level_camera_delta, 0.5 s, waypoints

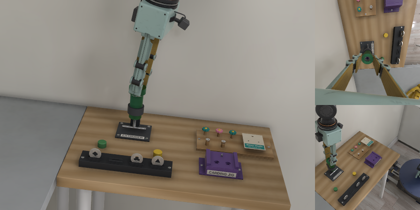R 6 569 1283, -15 99 5, -28 1 -96, 46. Camera 734, 4 44 90, 100 -10 0

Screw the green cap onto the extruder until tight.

R498500498499569500492
